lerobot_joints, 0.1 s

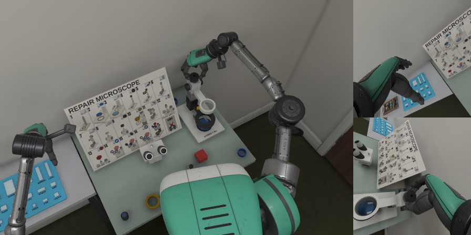R joints 120 48 -98 58 125 -75 -48, 646 -298 238, 0 0 -100, 55 83 0, 34, tips 15 22 124, 24 70 125, 6 71 126, -10 40 66, -21 39 60. L joints 103 61 -51 101 75 -99 33, 541 297 340, 0 0 -100, -100 0 0, 96, tips 15 12 123, 21 -106 124, 4 -106 125, -13 -107 122, -28 -104 102. Torso joints 178. Base. Camera -44 184 1229, 47 -27 -84, -48 -88 2
{"right_j1.pos": 119.8, "right_j2.pos": 48.2, "right_j3.pos": -98.4, "right_j4.pos": 57.9, "right_j5.pos": 124.8, "right_j6.pos": -75.0, "right_j7.pos": -48.1, "right_grip.pos": 35, "right_thumb_x.pos": 14.6, "right_thumb_y.pos": 21.9, "right_thumb_z.pos": 124.1, "right_index_x.pos": 23.9, "right_index_y.pos": 70.2, "right_index_z.pos": 125.4, "right_middle_x.pos": 6.4, "right_middle_y.pos": 71.4, "right_middle_z.pos": 125.5, "right_ring_x.pos": -9.8, "right_ring_y.pos": 40.1, "right_ring_z.pos": 66.0, "right_little_x.pos": -21.4, "right_little_y.pos": 39.3, "right_little_z.pos": 59.8, "left_j1.pos": 102.9, "left_j2.pos": 61.1, "left_j3.pos": -51.5, "left_j4.pos": 101.3, "left_j5.pos": 74.7, "left_j6.pos": -98.7, "left_j7.pos": 33.3, "left_grip.pos": 100, "left_thumb_x.pos": 15.1, "left_thumb_y.pos": 12.0, "left_thumb_z.pos": 123.1, "left_index_x.pos": 21.1, "left_index_y.pos": -105.7, "left_index_z.pos": 124.2, "left_middle_x.pos": 4.0, "left_middle_y.pos": -106.2, "left_middle_z.pos": 125.3, "left_ring_x.pos": -12.5, "left_ring_y.pos": -106.9, "left_ring_z.pos": 121.5, "left_little_x.pos": -28.1, "left_little_y.pos": -104.4, "left_little_z.pos": 102.2, "t1.pos": 177.7, "forward.pos": 0.0, "left.pos": 0.0, "turn_left.pos": 0.0}

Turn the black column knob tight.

{"right_j1.pos": 125.3, "right_j2.pos": 54.3, "right_j3.pos": -105.0, "right_j4.pos": 72.8, "right_j5.pos": 113.3, "right_j6.pos": -62.8, "right_j7.pos": -19.0, "right_grip.pos": 20, "right_thumb_x.pos": 15.6, "right_thumb_y.pos": 25.9, "right_thumb_z.pos": 123.1, "right_index_x.pos": 22.9, "right_index_y.pos": 69.2, "right_index_z.pos": 124.4, "right_middle_x.pos": 6.4, "right_middle_y.pos": 68.4, "right_middle_z.pos": 124.5, "right_ring_x.pos": -9.9, "right_ring_y.pos": 39.9, "right_ring_z.pos": 65.3, "right_little_x.pos": -21.4, "right_little_y.pos": 39.3, "right_little_z.pos": 58.9, "left_j1.pos": 102.2, "left_j2.pos": 61.3, "left_j3.pos": -51.7, "left_j4.pos": 101.4, "left_j5.pos": 74.6, "left_j6.pos": -98.2, "left_j7.pos": 33.3, "left_grip.pos": 100, "left_thumb_x.pos": 15.1, "left_thumb_y.pos": 12.0, "left_thumb_z.pos": 123.1, "left_index_x.pos": 21.1, "left_index_y.pos": -105.7, "left_index_z.pos": 124.2, "left_middle_x.pos": 4.0, "left_middle_y.pos": -106.2, "left_middle_z.pos": 125.3, "left_ring_x.pos": -12.5, "left_ring_y.pos": -106.9, "left_ring_z.pos": 121.5, "left_little_x.pos": -28.1, "left_little_y.pos": -104.4, "left_little_z.pos": 102.2, "t1.pos": 180.6, "forward.pos": 0.0, "left.pos": -0.1, "turn_left.pos": 0.0}
